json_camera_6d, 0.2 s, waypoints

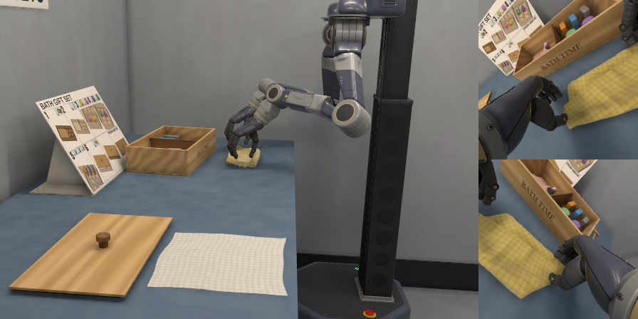R -1 -73 1952, -4 97 22, -99 0 -17, 37, tips 14 21 124, 22 73 126, 4 72 126, -12 73 121, -28 74 110. L 15 -19 1748, -3 96 28, 100 3 0, 37, tips 14 -20 124, 22 -73 126, 4 -72 125, -13 -72 121, -28 -75 110. Base. Camera 475, 2 -97 -26
{"right": {"position": [-0.001, -0.073, 1.952], "rotation": [0.162, 0.223, -0.961, -0.986, 0.002, -0.166], "gripper": 0.037, "thumb": [0.014, 0.021, 0.124], "index": [0.022, 0.073, 0.126], "middle": [0.004, 0.072, 0.126], "ring": [-0.012, 0.073, 0.121], "little": [-0.028, 0.074, 0.110]}, "left": {"position": [0.015, -0.019, 1.748], "rotation": [0.004, -0.284, 0.959, 1.000, 0.028, 0.004], "gripper": 0.037, "thumb": [0.014, -0.020, 0.124], "index": [0.022, -0.073, 0.126], "middle": [0.004, -0.072, 0.125], "ring": [-0.013, -0.072, 0.121], "little": [-0.028, -0.075, 0.110]}, "base": [0.000, 0.000, 0.000]}

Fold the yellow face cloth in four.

{"right": {"position": [0.001, -0.071, 1.949], "rotation": [0.179, 0.222, -0.959, -0.983, -0.001, -0.184], "gripper": 0.036, "thumb": [0.015, 0.021, 0.124], "index": [0.021, 0.073, 0.126], "middle": [0.004, 0.072, 0.126], "ring": [-0.012, 0.073, 0.121], "little": [-0.028, 0.075, 0.110]}, "left": {"position": [0.017, -0.019, 1.750], "rotation": [0.020, -0.280, 0.960, 0.999, 0.030, -0.012], "gripper": 0.037, "thumb": [0.015, -0.021, 0.124], "index": [0.021, -0.073, 0.125], "middle": [0.004, -0.072, 0.125], "ring": [-0.013, -0.073, 0.121], "little": [-0.028, -0.075, 0.110]}, "base": [0.000, 0.000, 0.000]}
